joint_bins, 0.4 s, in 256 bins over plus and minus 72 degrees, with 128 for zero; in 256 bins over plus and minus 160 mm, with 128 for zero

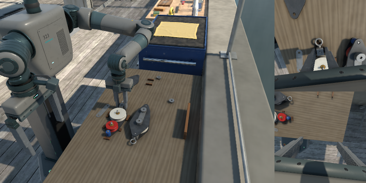R joints -2 116 7 123 -66 80 -147, 409 -470 262, 0 0 -100, 0 -100 0, 128. L joints 80 13 -95 113 -102 87 13, 462 -34 22, 0 0 -100, 100 5 0, 34. Torso joints 713. Base. Camera 834 -784 739, -28 75 -60, 95 32 -4

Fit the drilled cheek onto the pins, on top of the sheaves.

128 128 128 128 128 128 128 255 132 130 132 132 134 131 129 67 128 128 128 128
